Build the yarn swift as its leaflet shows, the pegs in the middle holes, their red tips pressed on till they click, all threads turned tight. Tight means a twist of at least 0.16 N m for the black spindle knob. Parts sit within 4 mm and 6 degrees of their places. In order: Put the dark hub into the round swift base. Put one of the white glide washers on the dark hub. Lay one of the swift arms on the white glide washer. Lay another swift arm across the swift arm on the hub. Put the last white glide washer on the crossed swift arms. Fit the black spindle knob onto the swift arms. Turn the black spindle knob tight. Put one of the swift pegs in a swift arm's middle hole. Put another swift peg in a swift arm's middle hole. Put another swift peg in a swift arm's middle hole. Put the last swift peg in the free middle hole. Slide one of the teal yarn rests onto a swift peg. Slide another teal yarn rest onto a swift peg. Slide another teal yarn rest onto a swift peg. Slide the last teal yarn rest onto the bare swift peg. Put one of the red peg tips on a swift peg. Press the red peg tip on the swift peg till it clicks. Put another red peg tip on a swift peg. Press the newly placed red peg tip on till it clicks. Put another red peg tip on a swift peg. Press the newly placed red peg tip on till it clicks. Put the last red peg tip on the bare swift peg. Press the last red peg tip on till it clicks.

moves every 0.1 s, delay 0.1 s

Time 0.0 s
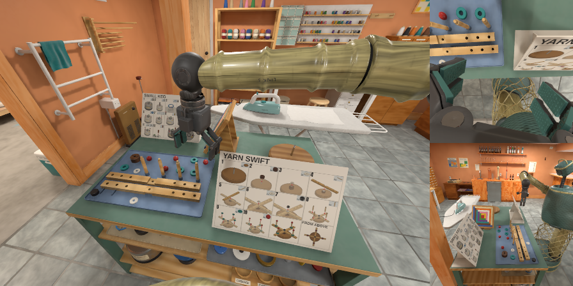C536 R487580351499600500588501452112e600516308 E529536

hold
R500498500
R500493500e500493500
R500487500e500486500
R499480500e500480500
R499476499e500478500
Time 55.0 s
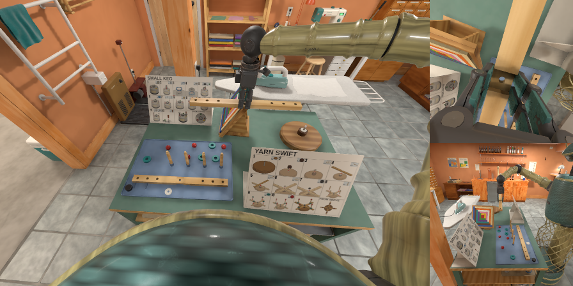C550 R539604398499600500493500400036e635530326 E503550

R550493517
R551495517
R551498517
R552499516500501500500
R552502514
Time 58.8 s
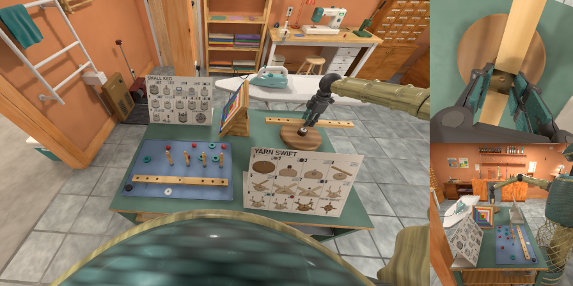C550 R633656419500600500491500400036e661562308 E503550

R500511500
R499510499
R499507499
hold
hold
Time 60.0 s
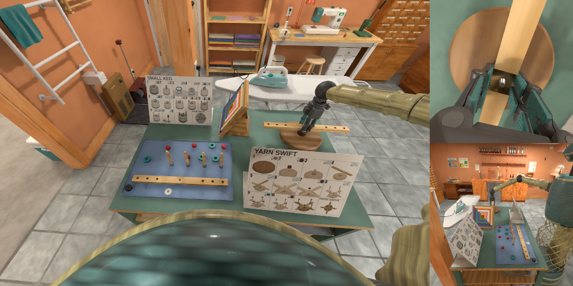C550 R633666419500600500491500400036e660566310 E503550

R499501500
hold
hold
hold
hold
R499491499
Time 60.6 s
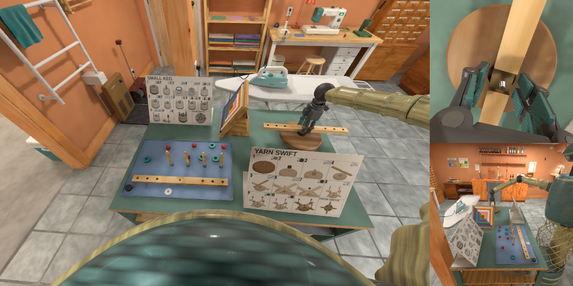C550 R633667419500600500491500400052e660566310 E503550

R499482499
R496470498
R491463496
R481458492
R471461487500500500500
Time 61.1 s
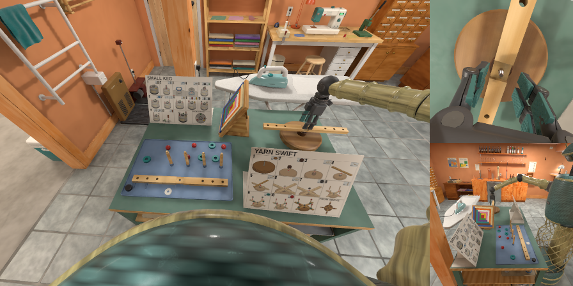C550 R631653418500600500491500400052e662559306 E503550

R460471482e504488491
R454482478
R451490477
R450494477
R448495476
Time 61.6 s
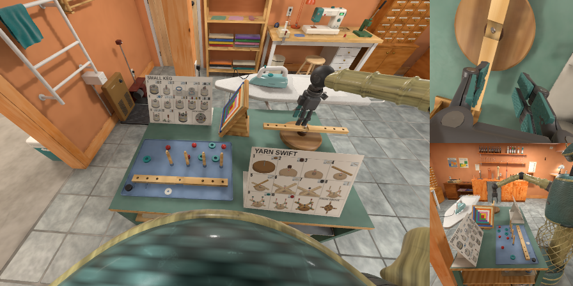C550 R608641408500600501491501400052e662553304 E503550

R448495476
R449495477
R449496477500499500500e492496510
R450496477
R449496476
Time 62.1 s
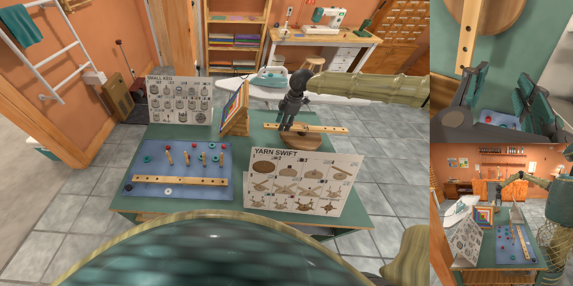C550 R582639395501600501492501400052e658550309 E503550

R449495476
R449495476
R449496476499499501500
R449498477
R449500477e478497522
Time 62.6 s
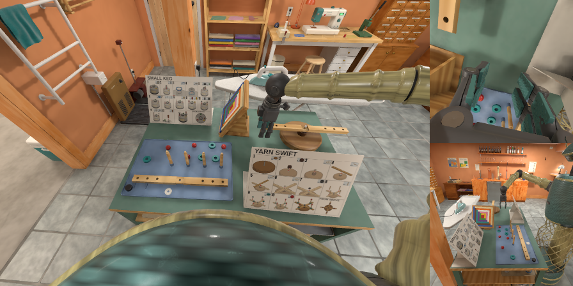C550 R555637382500600500493500400052e648544319 E503550

R450501477
R450502476
R450502477
R450504477
R450506477500499500500e465500526
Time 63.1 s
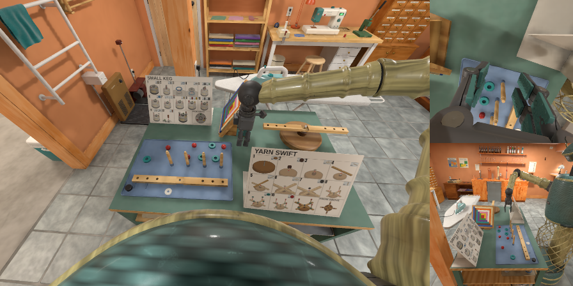C550 R528638370500600500493500400052e632542332 E503550

R450508477
R451509477
R451509477
R451510476
R451512477e455507522
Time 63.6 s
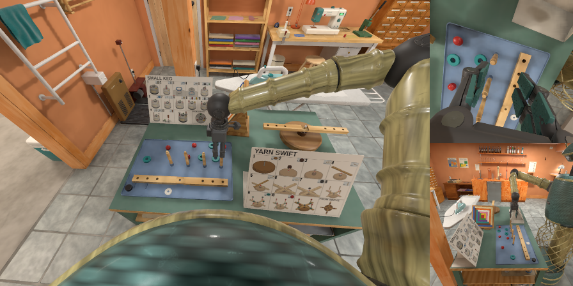C550 R501643358501600500494500400052e609542346 E503550

R452515478e454511521
R455520478500499501500
R457525479
R464534483
R472541487
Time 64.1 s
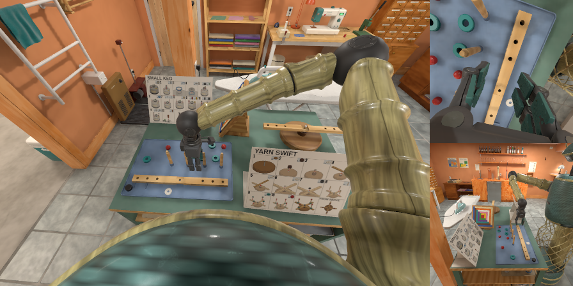C550 R476653346500600500495500400052e584549357 E503550

R484543492
R492539496e485528506
R498530498e495523504
R500520499
R500509501
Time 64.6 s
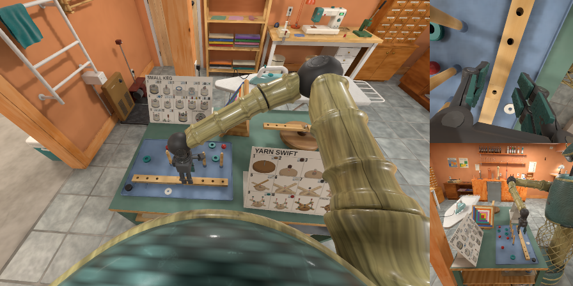C550 R470673343500600500494500400052e576562360 E503550

R500504500
hold
hold
hold
hold
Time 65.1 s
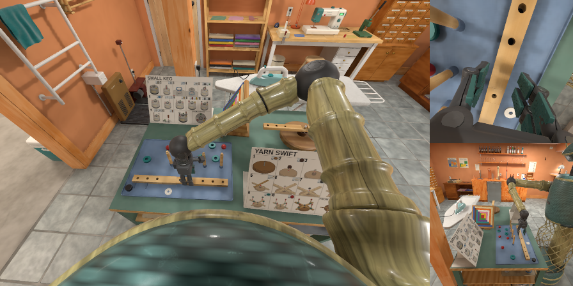C550 R470675343500600500494500400052e576563360 E503550

R501500500
hold
hold
hold
R500506500
R500512500
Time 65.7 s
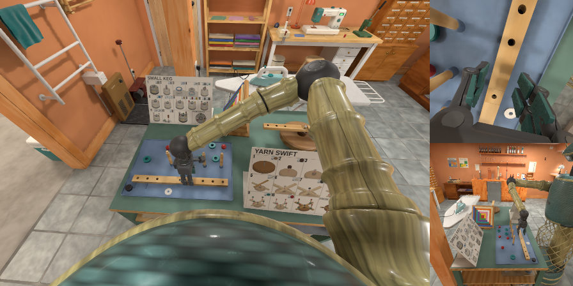C550 R470676343500600500494500400052e576563360 E503550

R500516500
R500516500
R500515499
R500513500
R500507500
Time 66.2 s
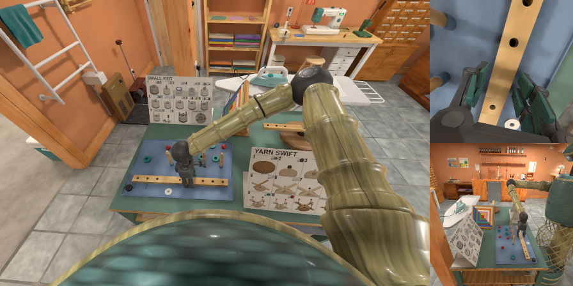C550 R470684343500600500494500400052e574568361 E503550

R499502500
hold
R500500500500500500460
R500500500500500500460
R500500500500500500460
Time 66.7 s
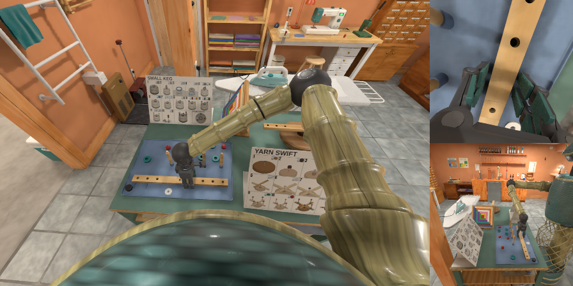C550 R470685343500600500494500400038e574569361 E503550

R500499500500500500462
hold
hold
R500492500
R499482500
R499470500
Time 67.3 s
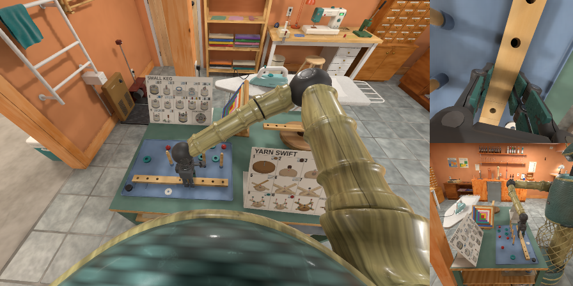C550 R470683343500600500494500400036e574566360 E503550

R500460499e508477496
R500451500e511472495
R500447500
R500445500
R501445500
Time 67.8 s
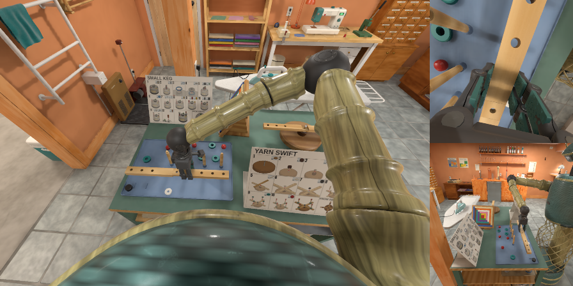C550 R470659343500600500495500400036e579550357 E503550

R506446501
R511447502500501500500e522472488
R519448503500504500500
R525451503500508500500
R531455505500510500500
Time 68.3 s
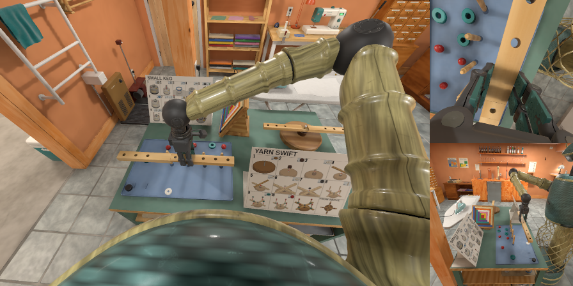C550 R477630344500600500491500400036e592533350 E503550

R536459506499511500500
R539463506499512500500
R541465507500512500500e546486474
R543467508500512500500e546490472
R544469510500513500500e545491470
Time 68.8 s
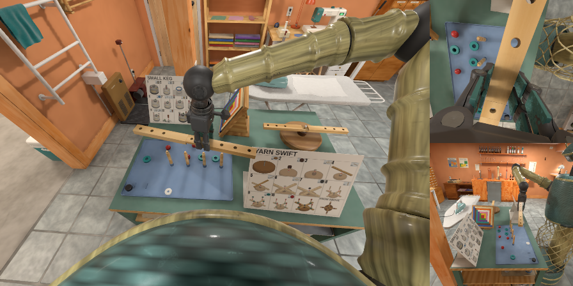C550 R497610347500600500470500405036e616524336 E503550

R546472511500514500500e544493468
R548474513500514500500e543494466
R549478514500514500500e543499466
R549481515500515499500e539502468
R550484517500515499500e537505468
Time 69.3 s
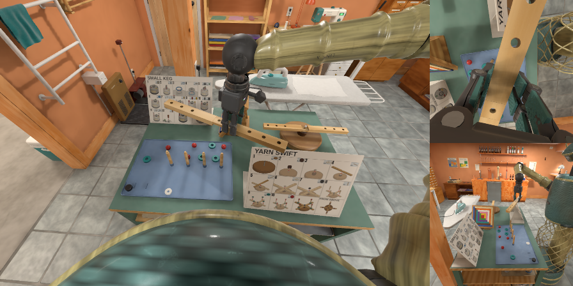C550 R522596353499600500447499415036e639522319 E503550

R551488518500515500500
R552492519500515500500
R551495520501515499500
R551499522501515499500
R550503523500515499500e525516477
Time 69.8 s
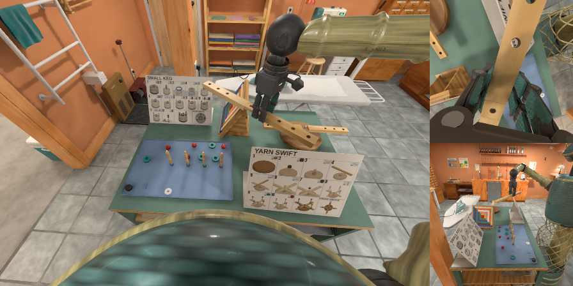C550 R549591363500600500426499433036e655526303 E503550

R550507523500515500500
R550511524501515500500
R548513524501514499500
R547515524501514499500
R545518525501514499500
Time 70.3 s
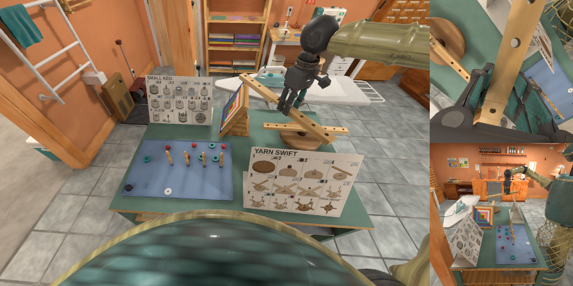C550 R575595375499600499411499455036e664535293 E503550

R546520525500515500500
R545521525501514500500e509517494
R544522524501513499500
R545522524501513499500
R544521525501513499500
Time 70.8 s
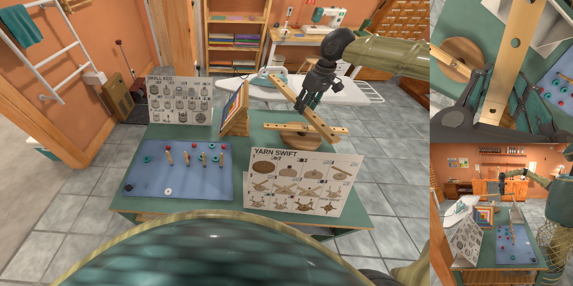C550 R600607388499600499402499479036e669542290 E503550

R544521525501513499500
R544523525501512499500
R543526524501512499500
R540530521501511499500
R534537518501508500500
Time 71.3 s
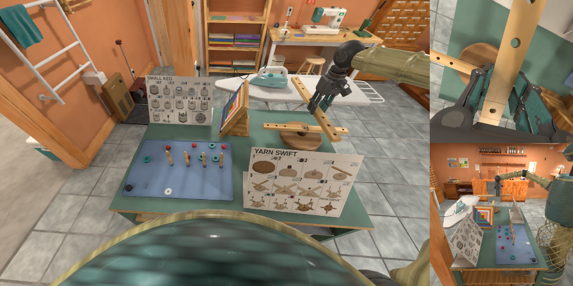C550 R623619401499600499400499502036e669548291 E503550

R527543515501505500500e500520508
R518550510501503499500
R510552505
R503548502
R500541500
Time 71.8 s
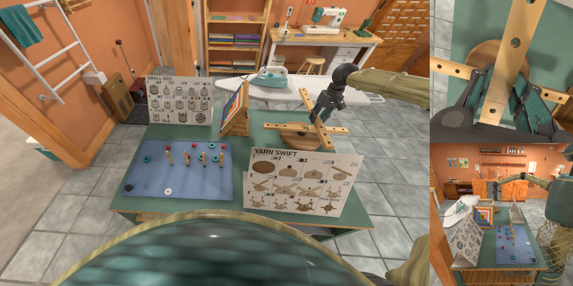C550 R634644406499600499400499509036e668557296 E503550

R499531499
R499520499
R499509499
hold
hold
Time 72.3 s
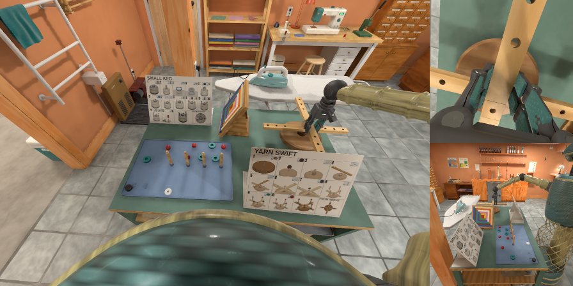C550 R634656407499600500400499509036e668560298 E503550

hold
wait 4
R498503499
R497508499
R497511499
R499509500
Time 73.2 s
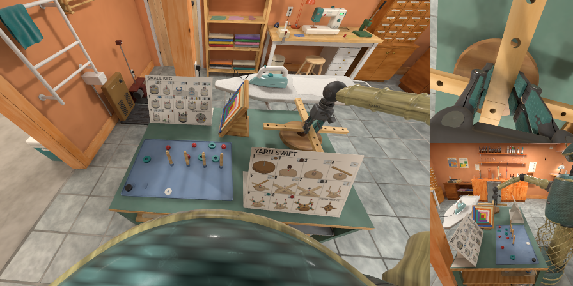C550 R633659406499600500400499509036e667561299 E503550

R499504500
R499500500
hold
hold
R499499500
R500500500
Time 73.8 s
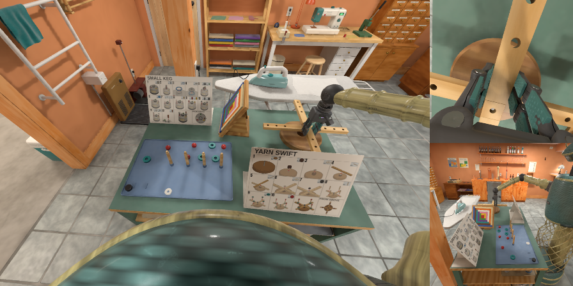C550 R633661406499600500400499509036e667561299 E503550

R500501500
R499503500
R499504499
R499504499
hold
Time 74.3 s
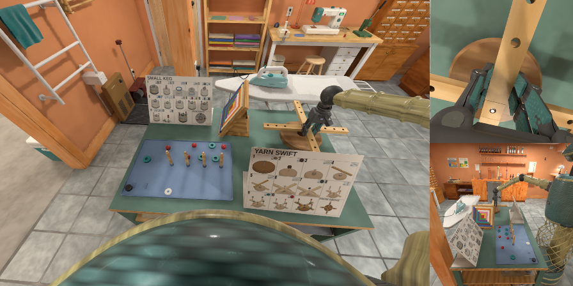C550 R633663406499600500400499509036e667562299 E503550

R499500500
hold
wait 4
R498500499
R498502499
R499504500
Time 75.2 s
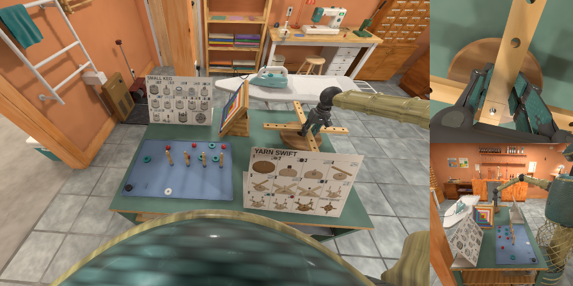C550 R633664406500600500400500510036e667563300 E503550

R499504500
R499499500500500500500
hold
R499496500
hold
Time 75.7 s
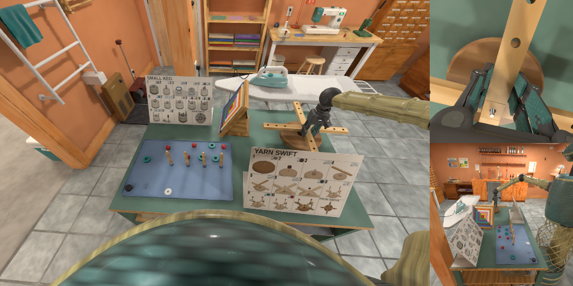C550 R633665406499600500400499510036e667563300 E503550

hold
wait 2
R499498500500499500500
R499497500
R499497500501499500500
R499499500
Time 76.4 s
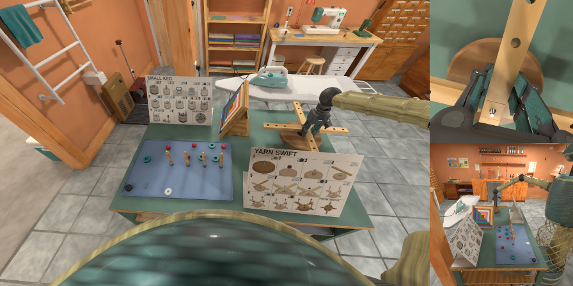C550 R633665406499600500400499509036e667563300 E503550

R499501500
R499503500
R499504500
R499504500
R499502500
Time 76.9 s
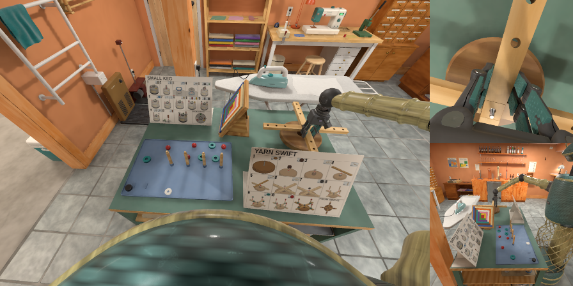C550 R633666407499600500400499509036e667563300 E503550

hold
R499499500
hold
R499500500500500500516
hold
hold
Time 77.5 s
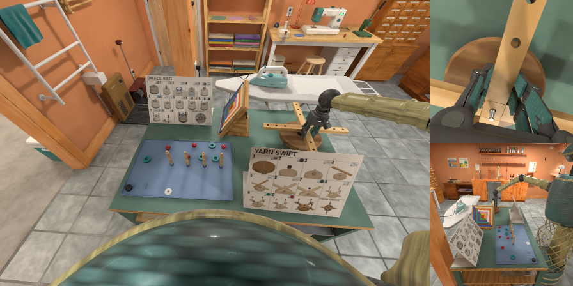C550 R633667407499600500400499509047e667563300 E503550

hold
hold
hold
R499491499
R499481499
R496468499
